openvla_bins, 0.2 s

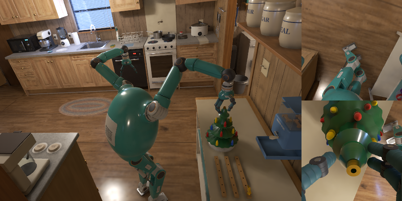R 451 59 1176, 11 84 53, -98 19 -10, 42, tips 0 -30 145, 12 29 146, -12 29 147. L -215 -266 1864, 11 84 52, 99 -15 3, 126, tips 0 75 145, 12 -74 147, -12 -74 147. Base. Camera 1000, -12 -84 -53

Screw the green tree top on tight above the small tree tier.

127 128 129 118 61 86 85 128 128 128 128 128 128 128 128 128 128 128 128 128 128 128 255 128 128 128 128 128 128 128 128 128 128 128 128
